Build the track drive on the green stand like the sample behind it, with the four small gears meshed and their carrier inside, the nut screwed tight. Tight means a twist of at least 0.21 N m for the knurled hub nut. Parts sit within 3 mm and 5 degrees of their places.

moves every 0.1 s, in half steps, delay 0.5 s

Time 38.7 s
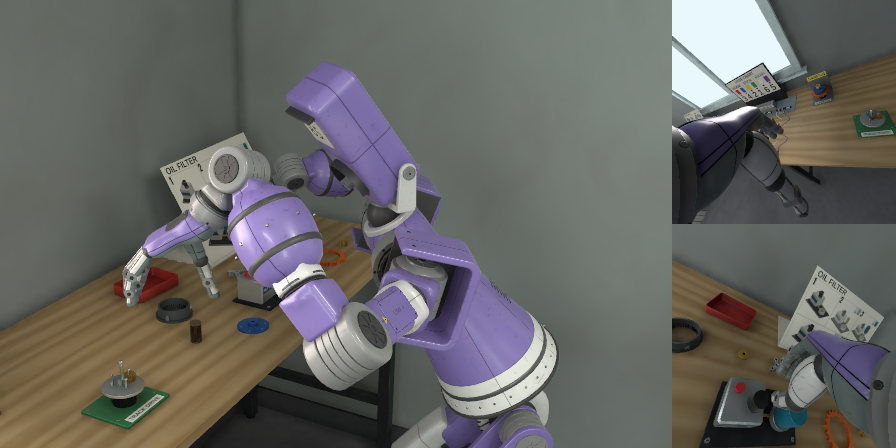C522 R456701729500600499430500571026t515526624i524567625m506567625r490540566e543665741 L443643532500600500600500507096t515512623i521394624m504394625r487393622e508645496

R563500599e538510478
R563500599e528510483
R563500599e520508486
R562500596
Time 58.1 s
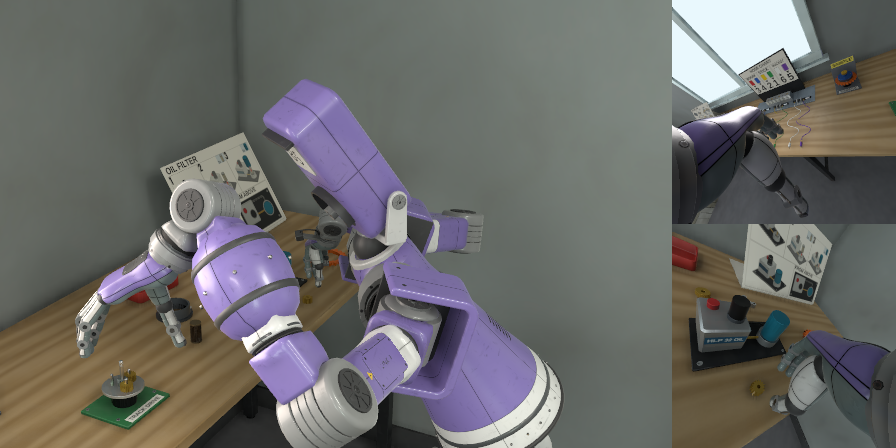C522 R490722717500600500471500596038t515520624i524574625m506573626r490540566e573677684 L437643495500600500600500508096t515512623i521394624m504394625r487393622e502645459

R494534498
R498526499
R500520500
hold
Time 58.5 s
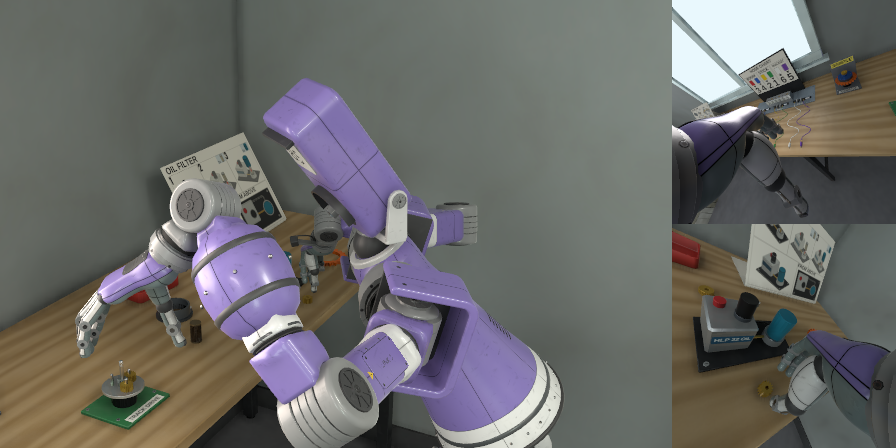C522 R487726717500600500472500596038t515520624i524574625m506573626r490540566e570673688 L437643495500600500600500508096t515512623i521394624m504394625r487393622e502645459

R500504500
hold
hold
Rt500505500i500495500m500495500
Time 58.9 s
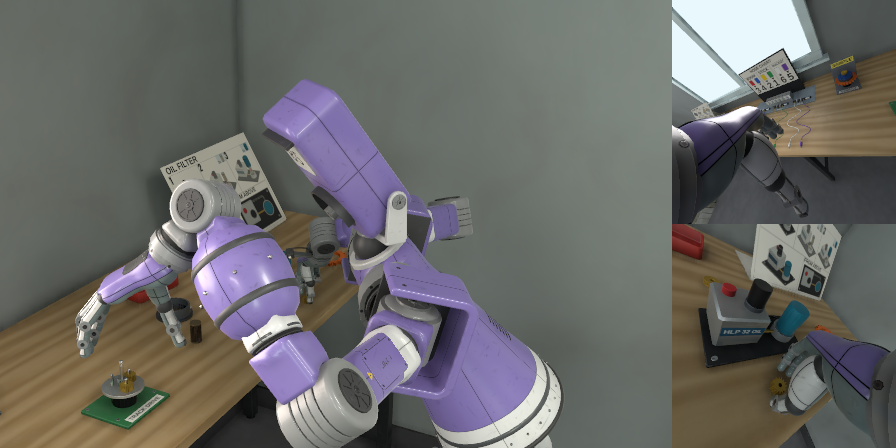C522 R485733716500600500472500596038t515520624i524574625m506573626r490540566e567671690 L437643495500600500600500508096t515512623i521394624m504394625r487393622e502645459

hold
Ri500495500m500494500
Rt500504500i500495500m500494500
Ri500495500m500494500
Rt500503500i500495500m500494500
Rt500504500i500495500m500494500
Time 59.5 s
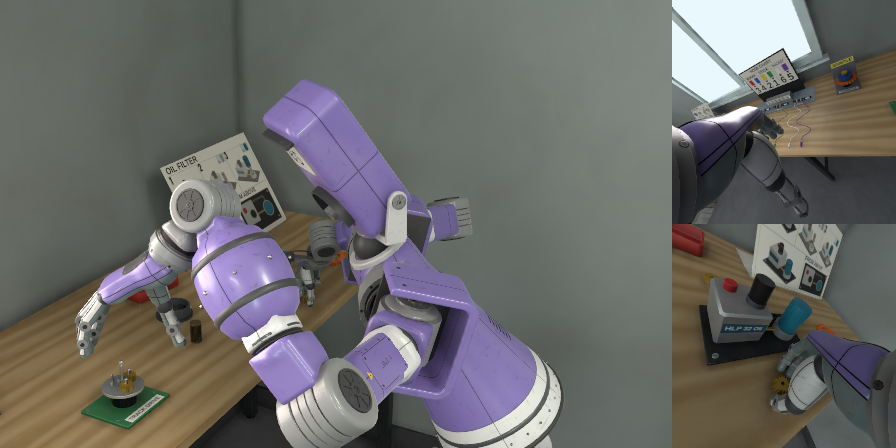C522 R485735716500600500472500596033t515522624i524571625m506571626r490540566e567672690 L437643495500600500600500508096t515512623i521394624m504394625r487393622e502645459

Rt500499500i500495500m500499499
Ri499494500m500500499
Rt500507498i499498499m500496498r500500499
Rt501515497i499496498m500493498r500500497
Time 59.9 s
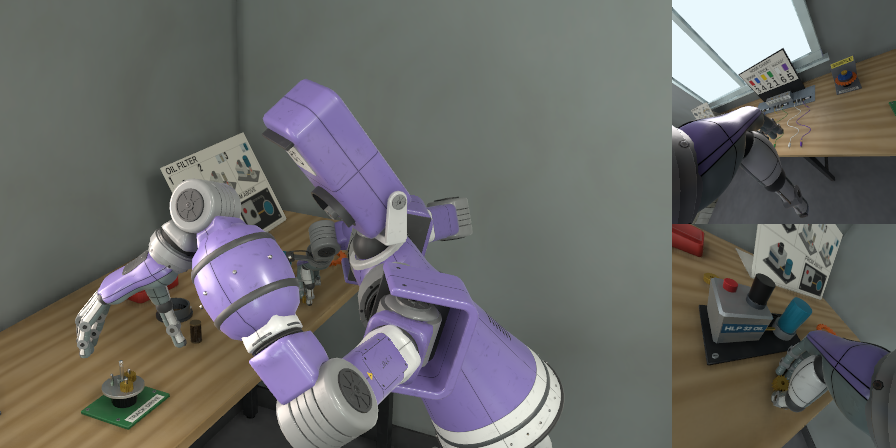C522 R485735716500600500472500596022t515527624i524565625m506564626r490540566e567672690 L437643495500600500600500508096t515512623i521394624m504394625r487393622e502645459

Rt501513498i499498499m500495499
R500490500t501512497i499496498m499494498r500500497
R500472500t501512497i499494498r500500497
R500446500m499493497
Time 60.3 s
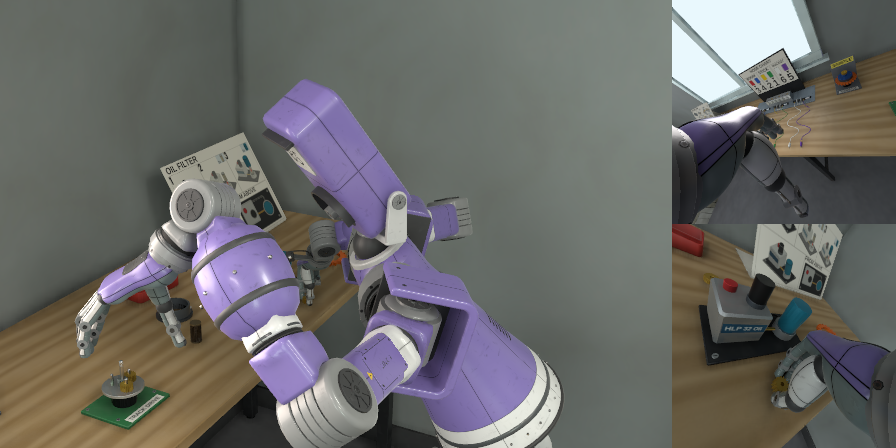C522 R485734716500600500472500596021t515525624i524560626m506562625r490540566e567672690 L437643495500600500600500508096t515512623i521394624m504394625r487393622e502645459

R500422500t501512497m500493497r500500497e505486498
R500404500498502499500r500501497e502486501
R500390500t501514496i498493498m500492497e499486504
R486400491t501516495i498492497r500501497e481484516
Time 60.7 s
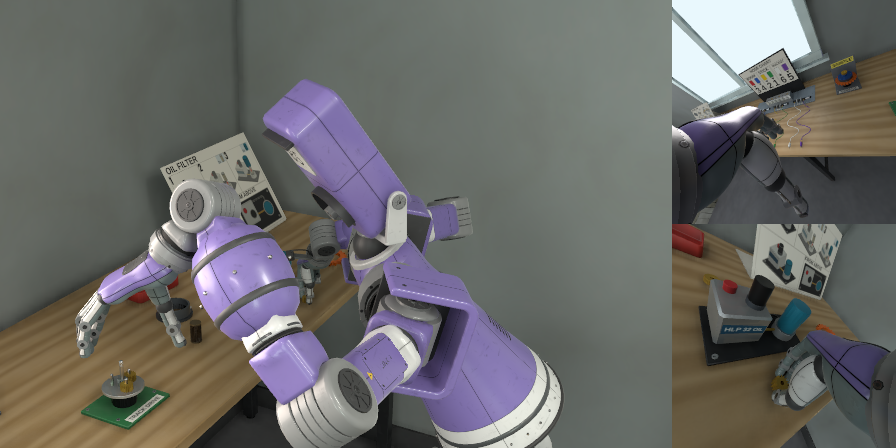C522 R485733716500600500472500596018t515529624i524562625m506561625r490540563e567671690 L437643495500600500600500508096t515512623i521394624m504394625r487393622e502645459

R462418471e453482533
R437446452m500492496r500501498e422482547
R420476440501502498500e396484553
R413494430e385484550
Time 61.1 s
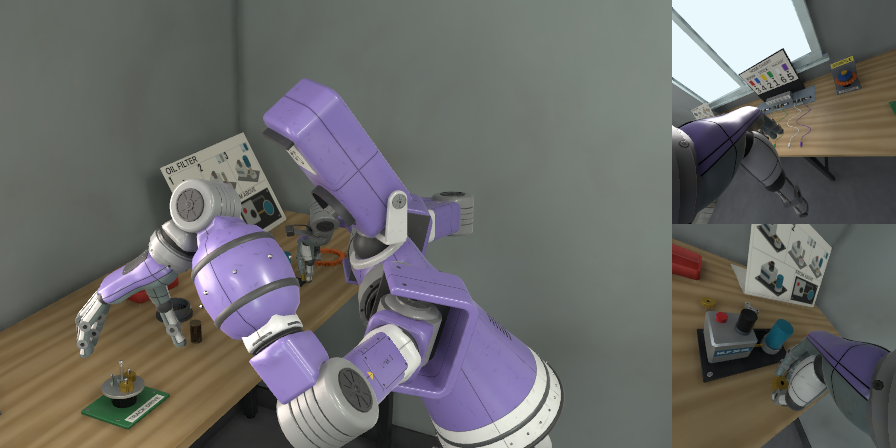C522 R485716716500600500473500596017t516529624i524562625m506560625r490541559e568669690 L437643495500600500600500508096t515512623i521394624m504394625r487393622e502645459

R413500426500502500500e375482540
R416500423e373480531
R421500421
R427502417500502500500
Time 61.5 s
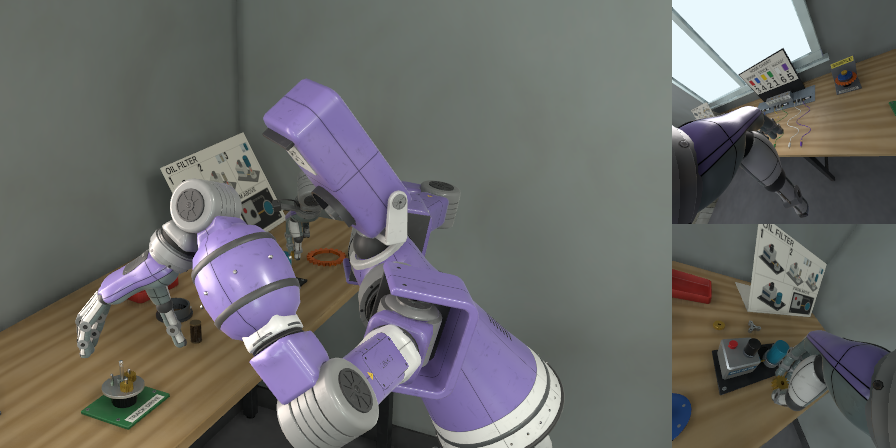C522 R476701709500600499473500596017t516529624i523562625m506560625r490542556e560665696 L437643495500600500600500508096t515512623i521394624m504394625r487393622e502645459

R427500410
R432500410
R437500407t500516495i499492498r500501500
R441500407e378474462
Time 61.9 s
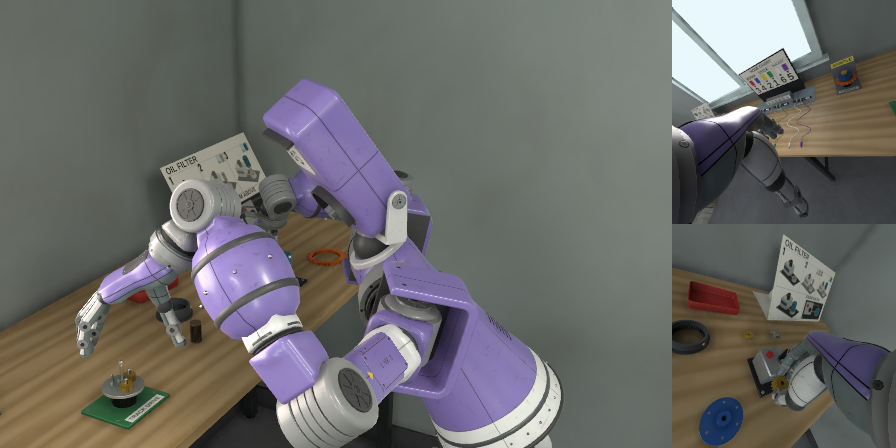C522 R459701694500600500474500597017t516529624i523561625m506560625r490543556e535661704 L437643495500600500600500508096t515512623i521394624m504394625r487393622e502645459

R441498407498502499500e386466452 Le504496500
R438498406e390462441
R440500404e398458431
R440498404e406448421
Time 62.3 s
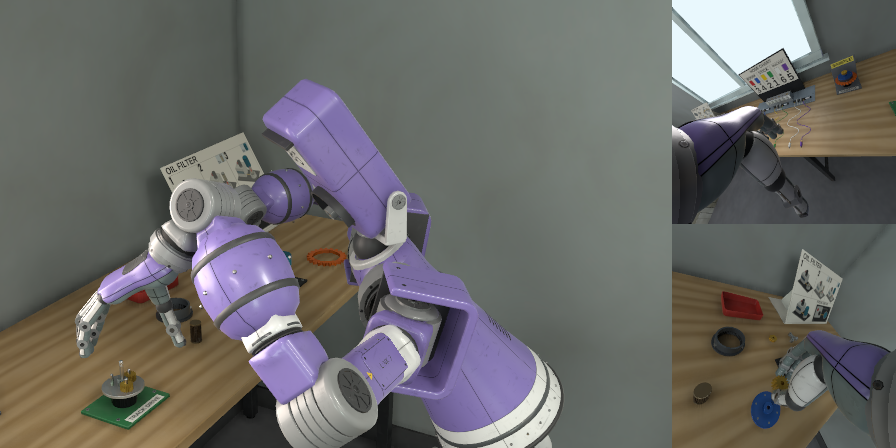C522 R444701676500600500475500597017t516529624i523561625m506560625r490543556e507657704 L437643495500600500600500508096t515512623i521394624m504394625r487393622e502645459

R440500404499502502500e413440409
R439498406e425442405
R439498406e431456399
R440498404500500500500e439466396
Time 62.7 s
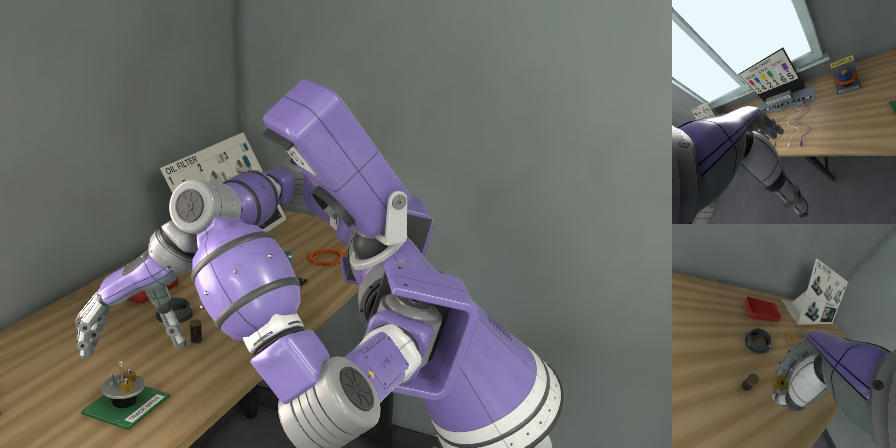C522 R431701656501600500476501597017t515529624i524561625m506560625r490543556e483651694 L437643495500600500600500508096t515512623i521394624m504394625r487393622e503645459

R438500404e445476391
R439498406499502502500
R439500406
R440502404
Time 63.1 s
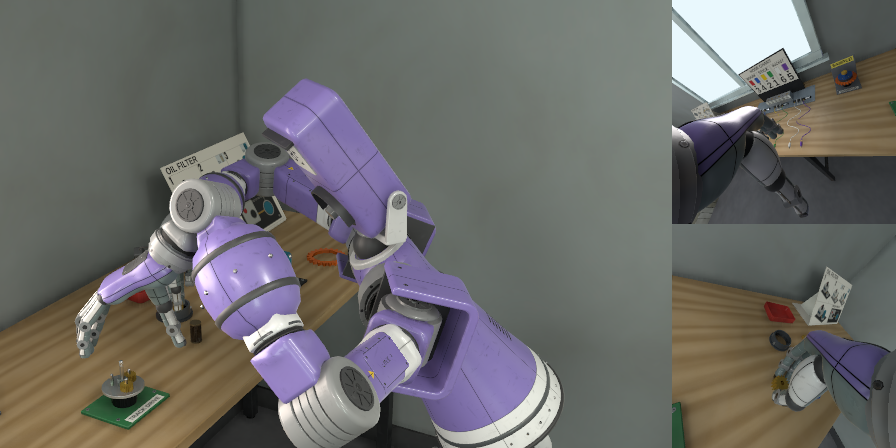C522 R419701637500600500478500597017t515529624i524561625m506560625r490543556e465640677 L437643495500600500600500508096t515512623i521394624m504394625r487393622e503645459

R442504410
R452520424500500500500
R471546453e487530437
R486562480499500502500
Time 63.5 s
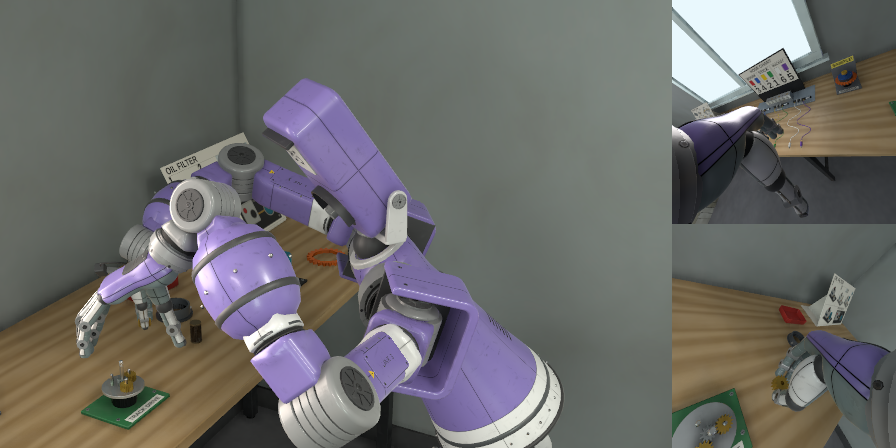C522 R406701617500600500479500598017t515529624i524561625m506560625r490543556e453635655 L437643495500600500600500508096t515512623i521394624m504394625r487393622e503645459

R495558496
R499542502
R501520503
hold
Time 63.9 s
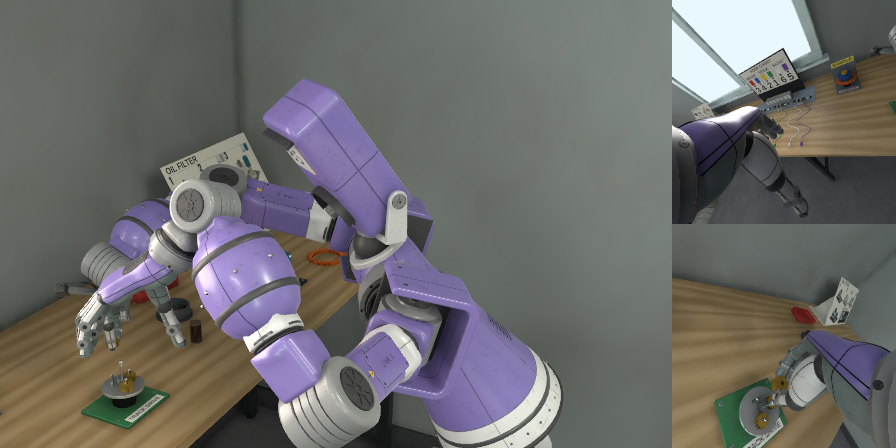C522 R395704600501600500479500598017t515529624i524561625m506560625r490543556e447640634 L437643494500600500600500508096t515512623i521394624m504394625r487393622e503645459

hold
hold
R500500500500496500500
R503502499500490500500
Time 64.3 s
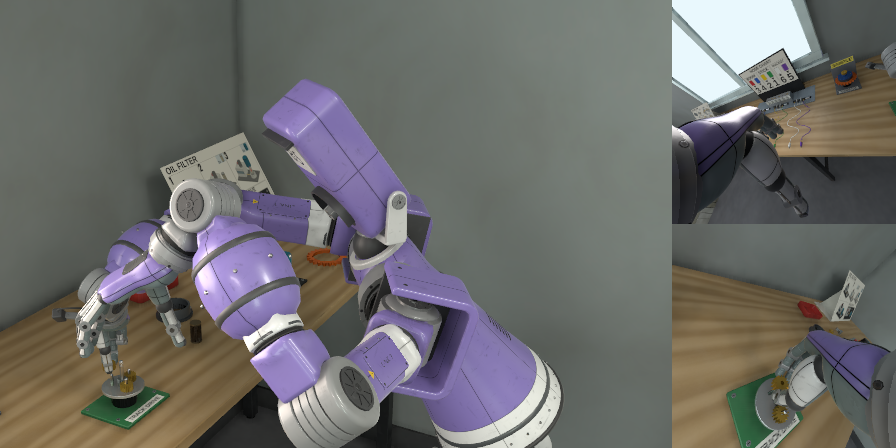C522 R394714599500600500479500598017t515529624i524561625m506560625r490543556e445646630 L437643495500600500600500508096t515512623i521394624m504394625r487393622e503645459

R503506499500488500500
R503510499500488500500
R502516501
R502518501
R500522500
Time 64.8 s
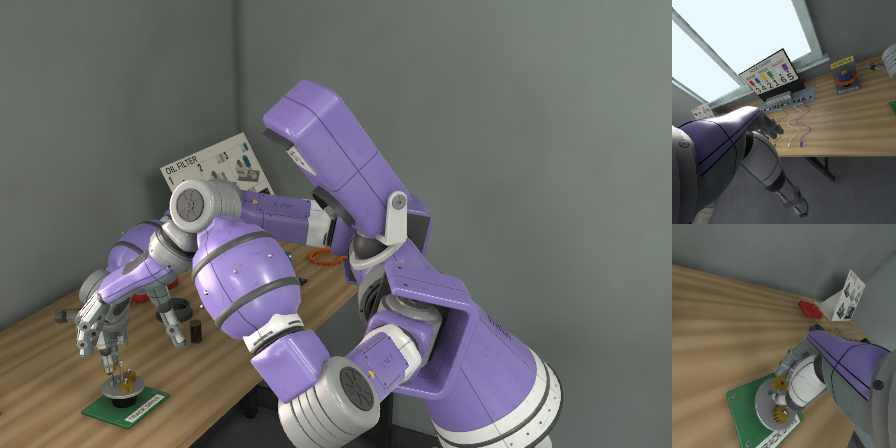C522 R394715599500600500478500598017t515529624i524561625m506560625r490543556e445646630 L437643495500600500600500508096t515512623i521394624m504394625r487393622e503645459

R500524500
R500526500
R500522500
R500514500
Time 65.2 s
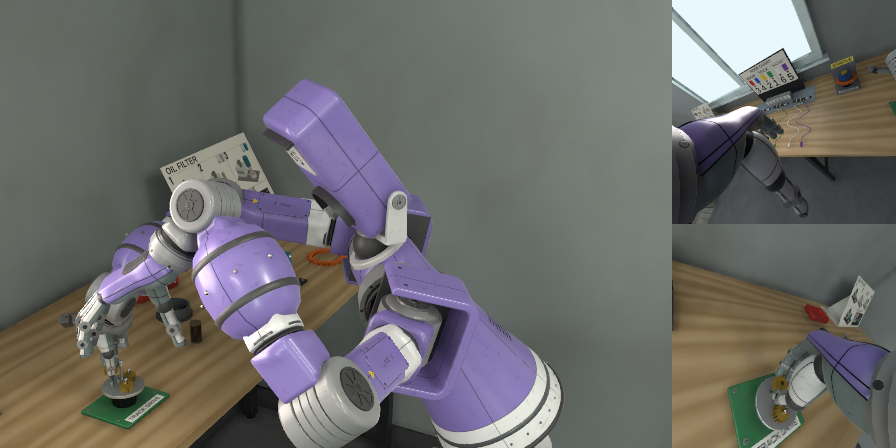C522 R395717599500600500471500596017t515529624i524561625m506560625r490543556e445646632 L437643495500600500600500508096t515512623i521394624m504394625r487393622e503645459

hold
hold
Rt500508498i499496499m500496498
Rt499500500i500499500m500499500
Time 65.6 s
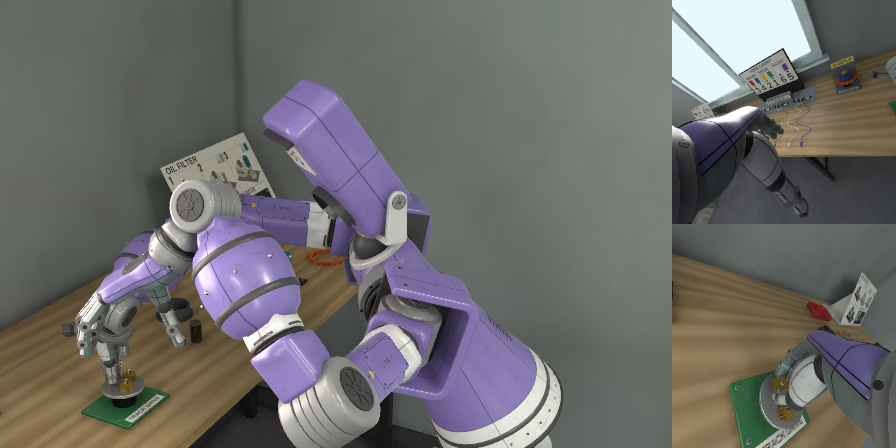C522 R395721599500600500471500596017t515529624i524561625m506560625r490543556e445649632 L437643495500600500600500508096t515512623i521394624m504394625r487393622e503645459

Rt500499500i500501500m500501500
R501498498t500499500i500502500m500502500
R501480498t500499500i500503500m500502500
R500458500t500498500i500503500m500503500e503472503
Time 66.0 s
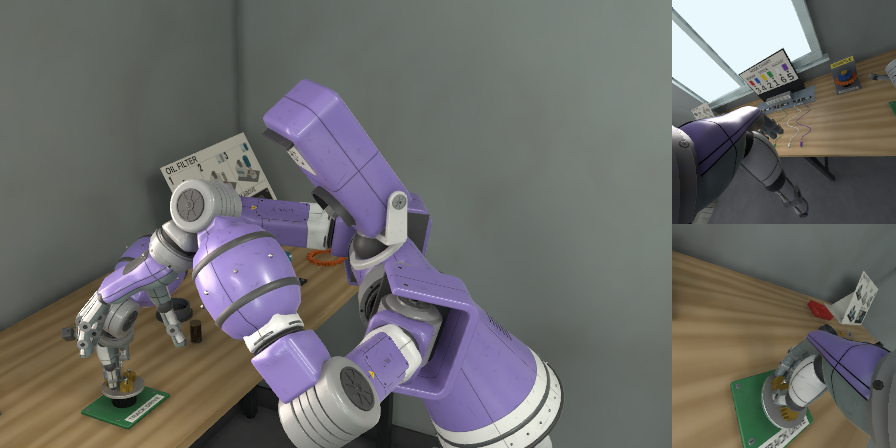C522 R395723599500600500471500596017t515528624i524561625m506560625r490544555e445650631 L437643495500600500600500508096t515512623i521394624m504394625r487393622e503645459

R500426500500498500500e508452507
R500406504500494500500t501500500i500503500m500504500r500498504e511442515
R506412530500488500500t500501500r500497506
R516436560500484500500r500497507
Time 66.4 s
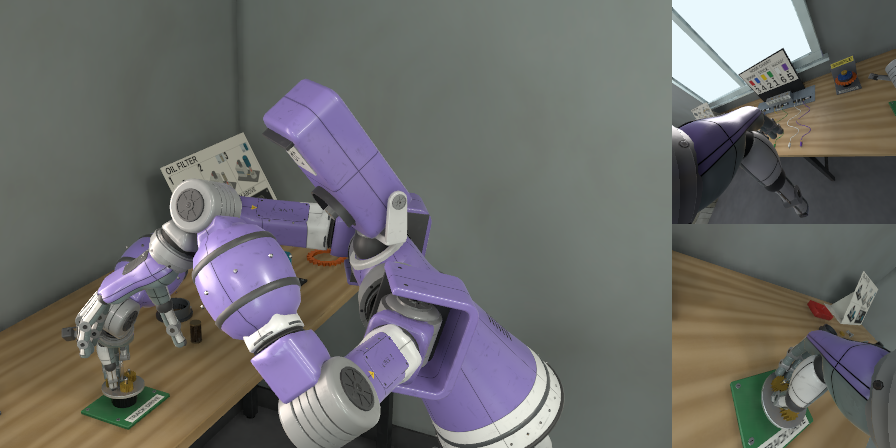C522 R395723599500600500471500596022t515526624i524563626m506562625r490544556e445650631 L437643495500600500600500508096t515512623i521394624m504394625r487393622e503645459

R522464588500482500500t500501500m500501500r500499505
R527488604501482498500r500500504
R528500613501480498500e546490616
R528502613500480500500e555492613
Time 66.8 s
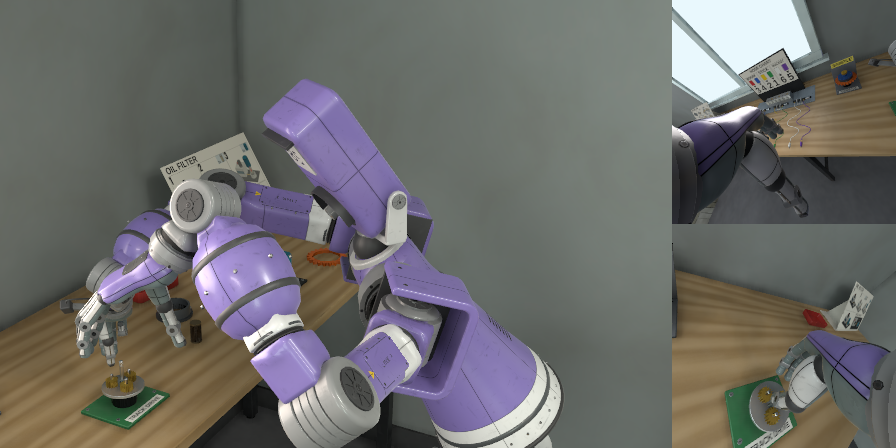C522 R395707600500600500468500595026t515525624i524567626m506566625r490542558e446642633 L437643494500600500600500508096t515512623i521394624m504394625r487393622e503645459

R528500611500482500500e562500607
R529502614501482498500e570508604
R529500614501482498500e577526602
R528500611500482500500e581542595
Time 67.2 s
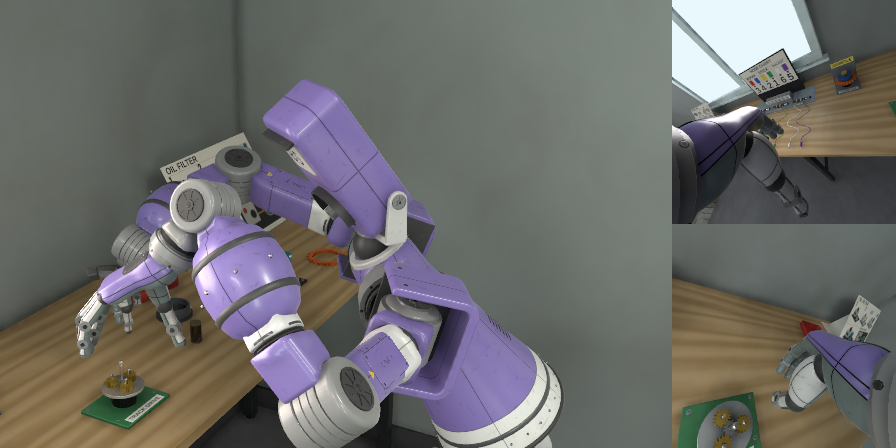C522 R400701618500600500456500590026t515526624i524567626m506567625r490540565e452635652 L437643495500600500600500508096t515512623i521394624m504394625r487393622e503645459

R528502613500482500500e593552593
R528502611500482500500e593552576
R529500616500482500500
R528498613500482500500
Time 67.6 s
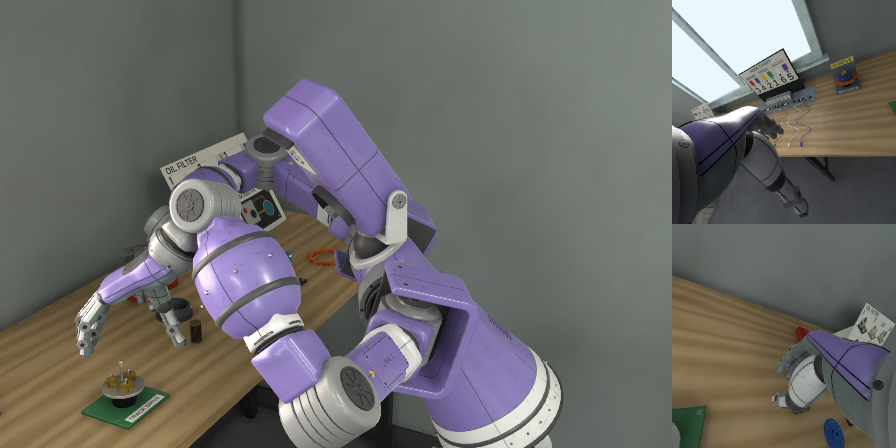C522 R406701641500600500444500583026t515526624i524568626m506567625r490540566e465635675 L437643495500600500600500508096t515512623i521394624m504394625r487393622e503645459

R528500611500482500500
R528500611502482501500
R529500614502482501500
R528500611500482500500
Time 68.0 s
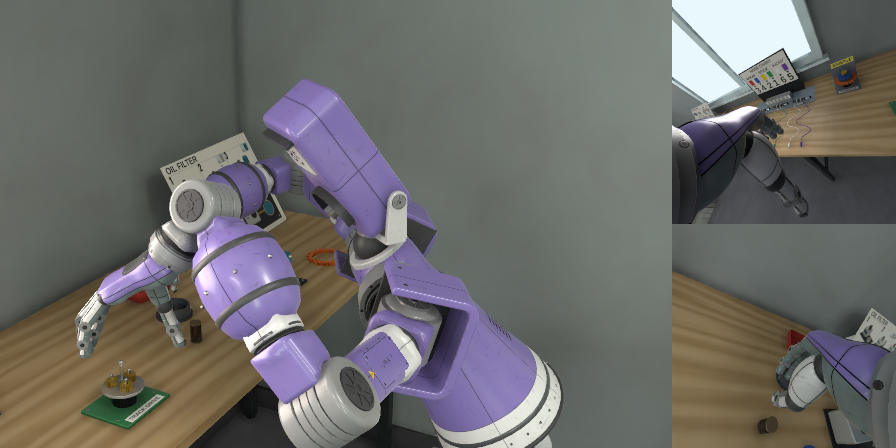C522 R412701665500600499434500575026t515526624i524568626m506567625r490540566e483645694 L437643495500600500600500508096t515512623i521394624m504394625r487393622e503645459

R529502614500482500500
R528500613502482501500
R528500613502482501500
R529500614500480500500
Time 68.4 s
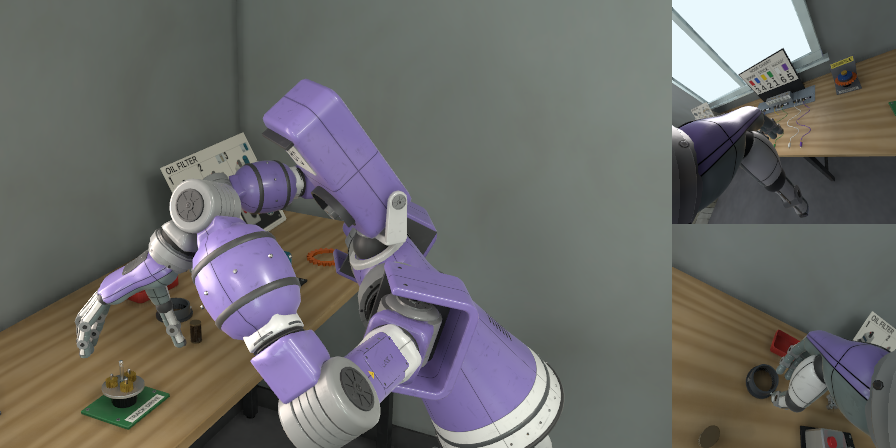C522 R418701688500600500424500565026t515526624i524568626m506567625r490540566e504655703 L437643495500600500600500508096t515512623i521394624m504394625r487393622e503645459

R528502611500480500500
R528502611502482501500
R528500613502482501500
R528504611502482501500
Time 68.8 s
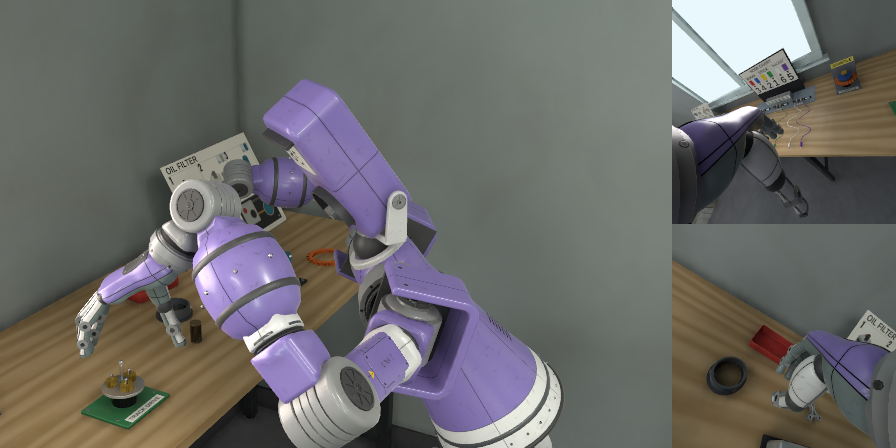C522 R424701711500600500416500555026t515526624i524568626m506567625r490540566e518661705 L437643495500600500600500508096t515512623i521394624m504394625r487393622e503645459

R525522602502480501500
R522544588503480499500
R517570562503484499500
R508584535502486501500
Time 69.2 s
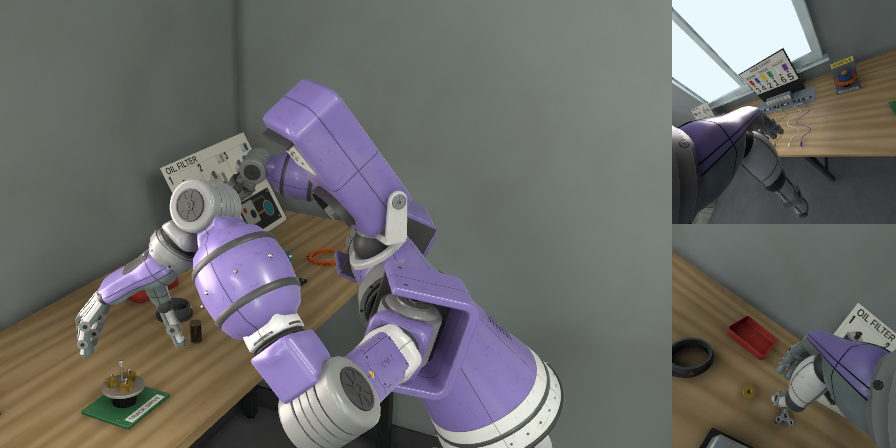C522 R430701734500600499410500543026t515526624i524568626m506567625r490540566e523663705 L437643495500600500600500508096t515512623i521394624m504394625r487393622e503645459

R504580517502490501500
R502560507502494501500
R500534500
hold
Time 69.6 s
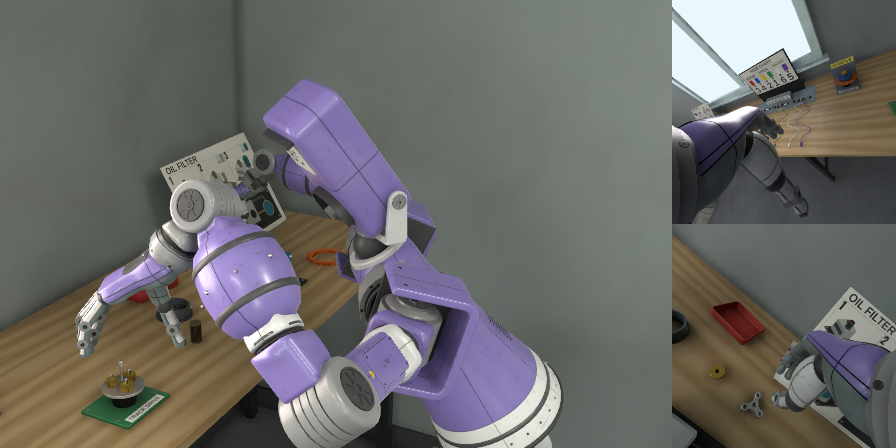C522 R435707754500600499405500530026t515526624i524568626m506567625r490540566e519661705 L437643495500600500600500508096t515512623i521394624m504394625r487393622e503645459

R501502498
hold
hold
hold
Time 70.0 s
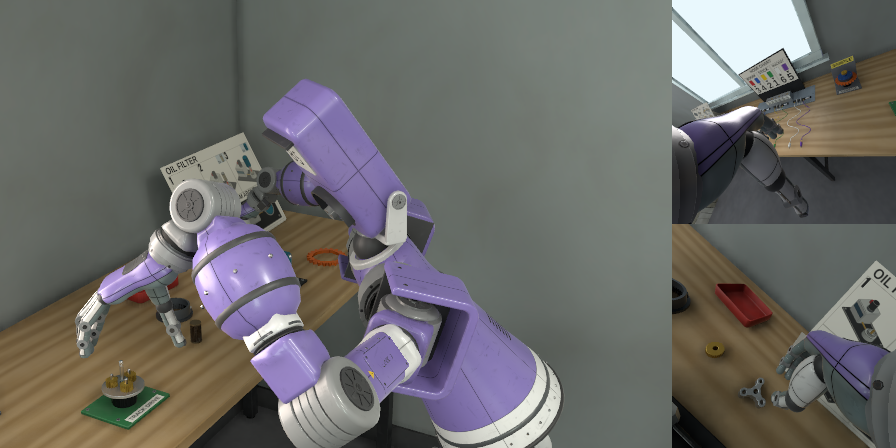C522 R436722757500600500403500524026t515526624i524568626m506567625r490540566e514661705 L437643495500600500600500508096t515512623i521394624m504394625r487393622e503645459

R497512490t500495500i500505500m500506500
R494524481t500490500i500510500m500510500
R494534476
R493536478
R497538486
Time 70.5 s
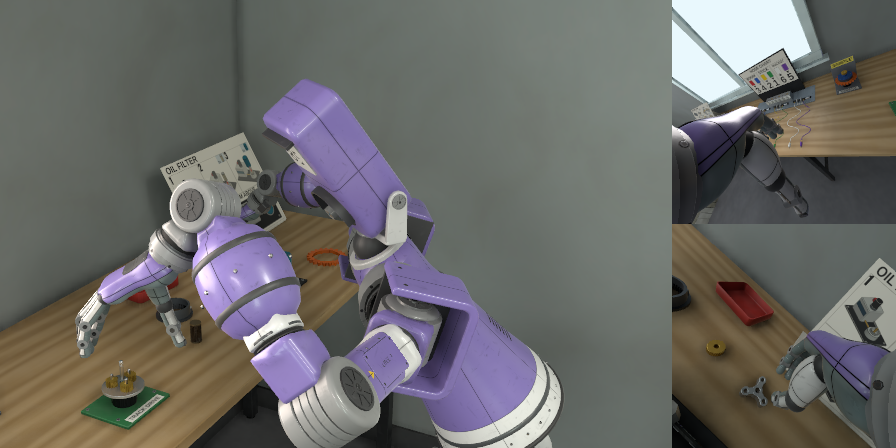C522 R436722757500600500403500524026t515526624i524568626m506567625r490540566e514661705 L437643495500600500600500508096t515512623i521394624m504394625r487393622e503645459

R498534495
R500528500
R500520500
R502512501
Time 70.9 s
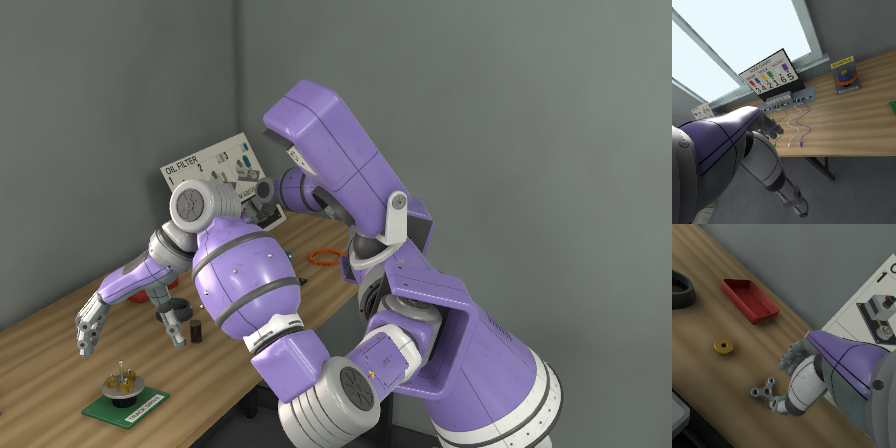C522 R435727753500600500403500524044t515517624i524577626m506576625r490540566e514661705 L437643495500600500600500508096t515512623i521394624m504394625r487393622e503645459

hold
hold
Rt500503500i500497500m500497500
Rt500505500i500494500m500495500
